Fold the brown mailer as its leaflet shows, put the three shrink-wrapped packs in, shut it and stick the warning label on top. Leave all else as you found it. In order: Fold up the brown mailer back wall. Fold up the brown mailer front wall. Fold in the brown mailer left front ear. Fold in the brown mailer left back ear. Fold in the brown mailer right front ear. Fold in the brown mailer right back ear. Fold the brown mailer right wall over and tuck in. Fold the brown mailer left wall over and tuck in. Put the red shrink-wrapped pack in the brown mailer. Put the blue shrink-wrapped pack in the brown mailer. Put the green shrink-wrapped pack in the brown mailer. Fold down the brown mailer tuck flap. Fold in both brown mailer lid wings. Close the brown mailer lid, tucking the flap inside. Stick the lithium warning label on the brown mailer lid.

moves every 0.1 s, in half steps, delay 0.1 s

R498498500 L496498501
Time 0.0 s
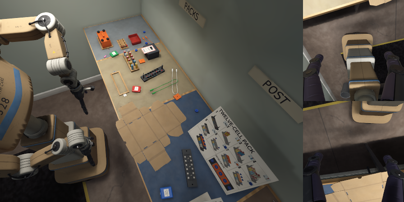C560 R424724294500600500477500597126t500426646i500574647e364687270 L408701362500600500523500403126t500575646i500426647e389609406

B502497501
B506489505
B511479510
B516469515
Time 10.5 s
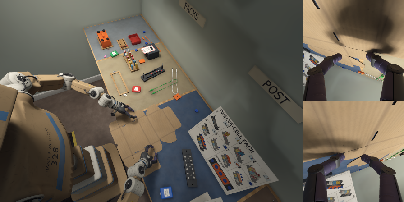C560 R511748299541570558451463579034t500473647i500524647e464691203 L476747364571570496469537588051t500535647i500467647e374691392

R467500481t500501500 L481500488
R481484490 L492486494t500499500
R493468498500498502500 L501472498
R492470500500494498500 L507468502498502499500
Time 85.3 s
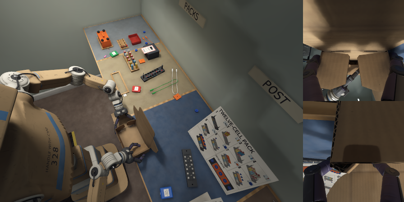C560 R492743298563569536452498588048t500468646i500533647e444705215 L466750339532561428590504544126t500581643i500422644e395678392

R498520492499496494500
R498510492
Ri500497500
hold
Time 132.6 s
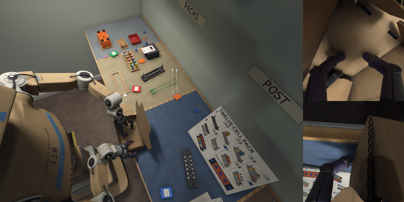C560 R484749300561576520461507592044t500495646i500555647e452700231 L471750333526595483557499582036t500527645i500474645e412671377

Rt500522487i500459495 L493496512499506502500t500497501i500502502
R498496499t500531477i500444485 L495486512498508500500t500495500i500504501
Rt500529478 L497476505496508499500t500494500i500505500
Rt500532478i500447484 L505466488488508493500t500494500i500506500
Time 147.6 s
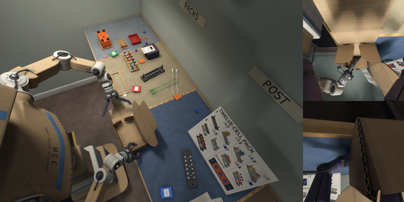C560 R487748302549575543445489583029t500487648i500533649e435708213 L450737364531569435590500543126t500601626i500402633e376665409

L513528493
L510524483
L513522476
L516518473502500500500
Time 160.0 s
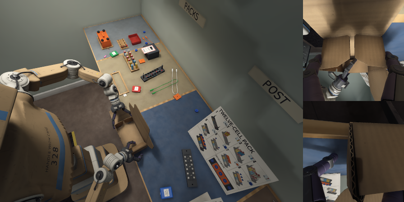C560 R487749302549575543444489582070t500459646i500546647e435708213 L462742345533569436589500546126t500572647i500427646e388673400

R500494498500502498500
R500492500497502497500
R498492500497504497500
R500490500497504497500
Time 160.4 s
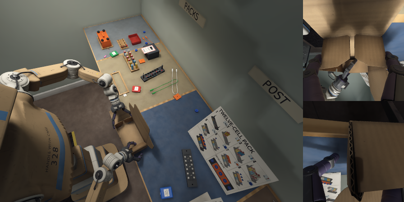C560 R487748302551575542445490583061t500461646i500539647e436708213 L462742345533569436589500546126t500572647i500427646e388673400

R500490500497504495500
R498490499497504495500
R498490499497504497500
R498492500497502497500
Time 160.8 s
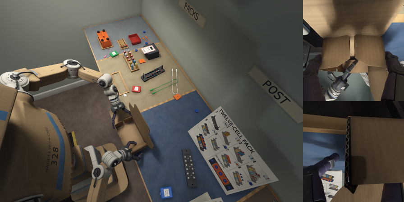C560 R487747302554574539447494585061t500461646i500539647e441706215 L462742345533569436589500546126t500571647i500427646e388673400

R498494500497502497500
R500494498
hold
hold
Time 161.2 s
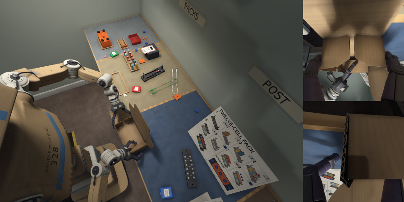C560 R487746302556574537449497586061t500461646i500538647e445705217 L462742345533569436589500546126t500571647i500427646e388673400

hold
Li500547506
Rt500505500i500495500
hold
Rt500505500i500495500 Lt500468505
Rt500505500i500495500
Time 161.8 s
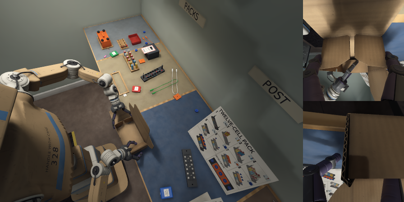C560 R487746302556574537449497586053t500466646i500535647e445705217 L462742345533569436589500547126t500571647i500427646e388673400

Rt500505500i500495500
Rt500505500i500495500
Rt500505500i500495500
Rt500505500i500495500
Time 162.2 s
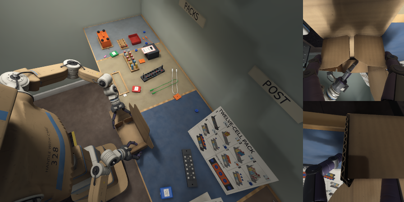C560 R487746302556574537449497586041t500472646i500529647e445705217 L462742345533569436588500547126t500571647i500426646e388673400

Rt500505500i500495500
Rt500505500i500500499
Rt500505500i500501500
Rt500505500
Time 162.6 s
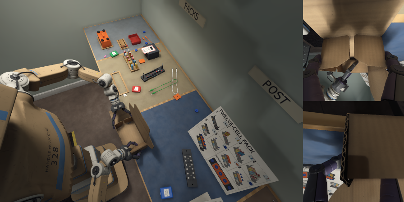C560 R487746302556574537449497586033t500478646i500527647e445705217 L462742345534569436588500547126t500571647i500426646e388673400

Rt500505498i500491498
Rt500518492i500471489
Rt500529484i500456477
Rt500532482i500460477
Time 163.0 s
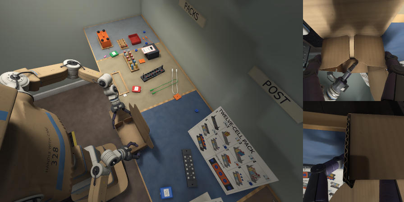C560 R488746302557574536449497586013t500484644i500513642e445705216 L462742345533570436588500547126t500570647i500426646e388673400

Rt500531482i500474486
R493496504
hold
R493496506i500474485 Li500547506
hold
R495498503500500500500
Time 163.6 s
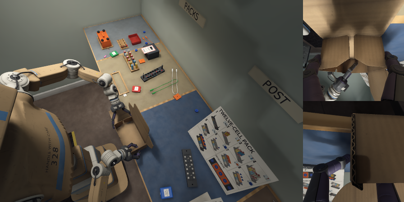C560 R488746301557574536449497586002t500488643i500507641e445705216 L462742346533570436589500546126t500570647i500425646e388672400

hold
R495498503500498498500
hold
R495500503
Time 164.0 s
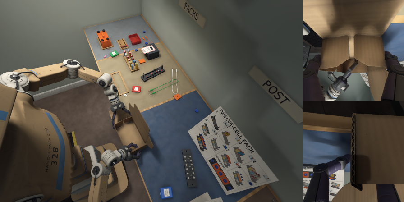C560 R488746301557574535449498586002t500489643i500508641e445705217 L462742346533570436588500547126t500570647i500425646e388673400

R495500503498500500500
R495502503
hold
R494504501500498500500
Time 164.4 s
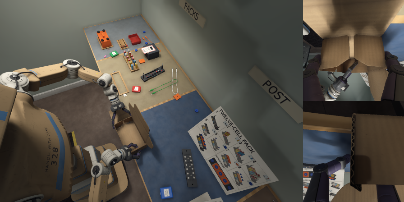C560 R488746301557574535449499586002t500489643i500508641e445704217 L462742346533570436588500547126t500570647i500425646e388673400

hold
R496506501
R496506501498500500500
Rt500529482i500474486
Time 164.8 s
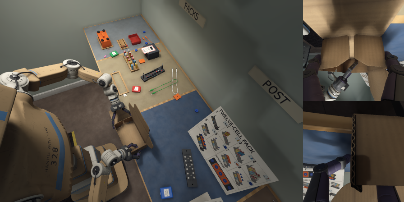C560 R488747301558574535449499586002t500489643i500508641e445704217 L462742346533570436588500547126t500570647i500425646e388673400

R496508501
R496508501498498500500
hold
hold
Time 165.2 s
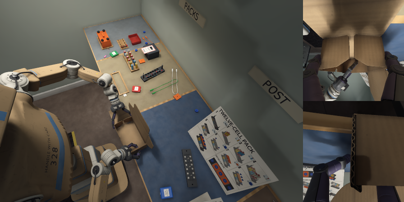C560 R488747301558574534449500586002t500489643i500508641e446704217 L462742346533570436588500547126t500570647i500425646e388673400

Lt500484504i500523506
Lt500501500i500500501
Lt500502500i500498500
L501500494t500504499i500497499
Rt500529481i500475487 Lt500510495i500493495
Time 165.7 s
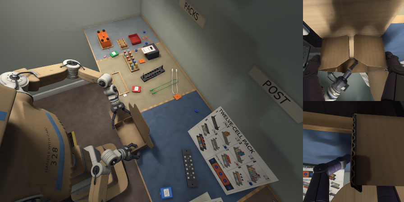C560 R488747301558574534449500586002t500489643i500508641e446704217 L462742345533570436588500547126t500574646i500422645e388673400

Lt500518489i500487490
Lt500517488i500490493
Lt500512490i500495496
Lt500506494i500499500
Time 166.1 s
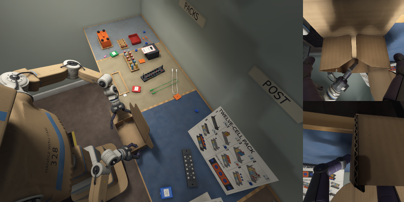C560 R488747301558574534449500586002t500489642i500508641e446704217 L462742345533570436588500547126t500591635i500411637e388673400

Li500501501
Lt500499500
Lt500497502
L498498500t500496503
L496498501t500496504
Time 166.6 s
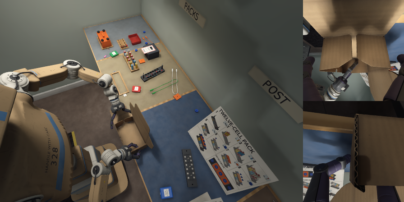C560 R488747301558574534449500586002t500489642i500508641e446704217 L462742345534570436588500547126t500593632i500412638e388673400

L495498503t500496504
L495498505
L492500508
L489500513498498499500
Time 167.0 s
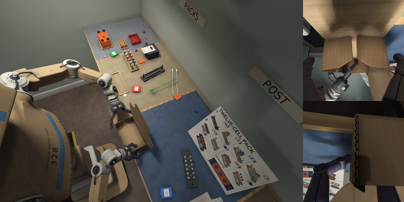C560 R488747301558574534449500586002t500489642i500508641e446704217 L462742346534570436588500547126t500589637i500412638e388673400

L479500526496496499500
L465498543496494499500
L457484560
L455464569502498500500
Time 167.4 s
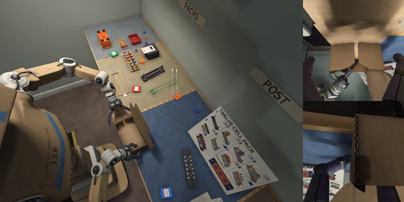C560 R488747301558574535449500586002t500489642i500508641e446704217 L456742354536568436587500550126t500588637i500412638e382672404

L461452553504500501500
Rt500529481i500475488 L467450518
L468458487e474474519
L463466474e471480515
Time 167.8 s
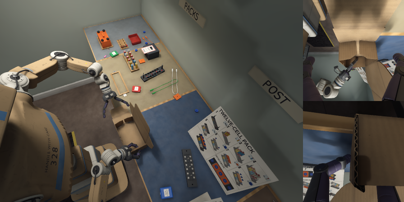C560 R488747301558574534449500586002t500490642i500508641e446704217 L448733362536569438587499550126t500588637i500412638e372666410

L469476475
L485488487
L497496495
hold
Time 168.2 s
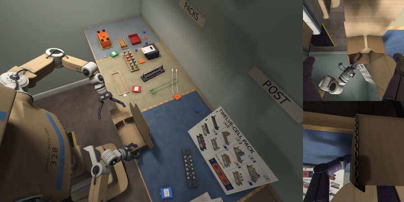C560 R488747301558574534449500586002t500490642i500509642e446704217 L443729358536569438587500550126t500588637i500412638e366663413

hold
hold
Lt500502500i500506505
Lt500490508i500521509
Lt500489506i500531509
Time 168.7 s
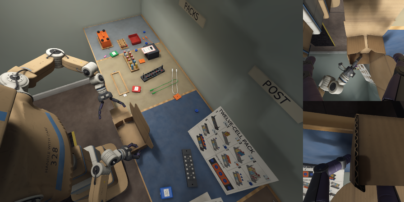C560 R488747301558574534449500586002t500490642i500509642e446704217 L443729358536569437587500550126t500589637i500415640e367663412

Lt500486508i500542509
Lt500472511i500548503
Lt500468510i500542500
Lt500467507i500535496
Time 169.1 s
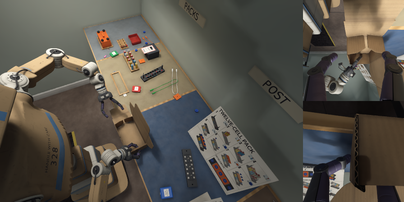C560 R488747301558574534449500586002t500490642i500509642e446704217 L443729358536569437587500550082t500563651i500465650e367663412

Lt500471502
Rt500529480i500475488 Lt500477500
Lt500481497
Lt500485495
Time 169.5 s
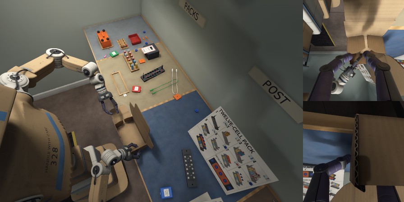C560 R488747301558574534449500586002t500490642i500509642e446704217 L443729358536569437587500550019t500527654i500491647e367663412

Lt500488495
L501496496500498502500t500485494i500504500
L511488479502490501500t500481492i500512495
L525482459505482503500t500474486i500527484
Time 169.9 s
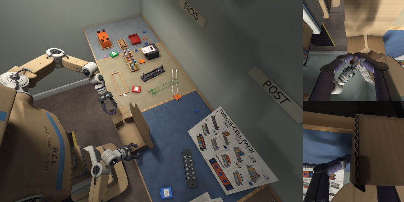C560 R488747301558574534449500586002t500490642i500509642e446704217 L444729357536570438586500551000t500508648i500493647e367663412

L537478442507474504500t500475485i500531479
L546476433507470504500t500483490i500522486
L550478426507474504500t500490494i500512493
Rt500530480i500476489 L552486426505478503500t500497498i500502498
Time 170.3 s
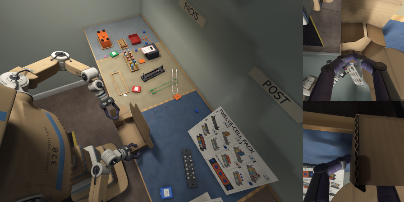C560 R488747301558574534449500586002t500490642i500509642e446704217 L453725345545574449575500566000t500504646i500494646e374666410

L559490420505482503500t500499499i500501499
L564492417503484503500t500499499i500501499
L564494417502488501500
L565496418502490501500
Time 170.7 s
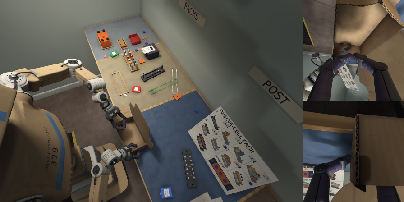C560 R488747301558574535449500586002t500490642i500509642e446704217 L467724328549576457566501575000t500506645i500492646e392670399

L569500421502490501500
L572504425500492500500
L569508430500494498500
L560512442501494498500
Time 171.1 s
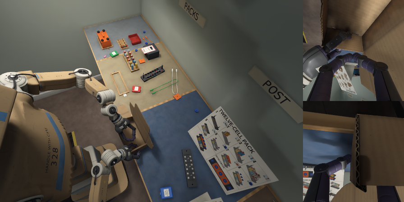C560 R488747301557574535449499586002t500491642i500509642e446704217 L483724311550577460561501579000t500506645i500492646e409671382

L540518461
L520524481500498498500
L505530497
L499528502
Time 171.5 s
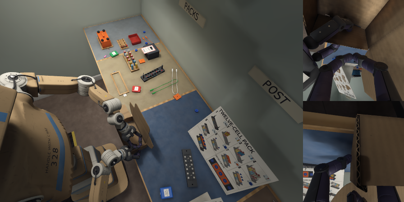C560 R488747301557574535449499586002t500491642i500510642e446704217 L491729304551577462559500581000t500506645i500492646e416671370

R494508501 L495522505i500503499
L493518506t500493497i500510496
L493522504t500482489i500527483
Ri500474488 L493524506t500471480i500541468
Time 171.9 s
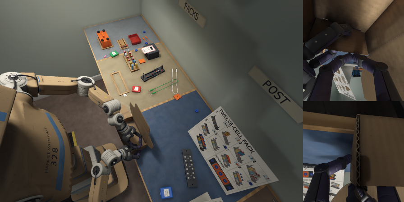C560 R488747301558574535449500586002t500491642i500510642e445704217 L491732304553576461559500581000t500505645i500491645e414673370

Lt500470479i500542467
hold
Li500542468
hold
Rt500522486i500479491 Lt500503503i500500502
Rt500508496i500492498 Lt500502503i500501502
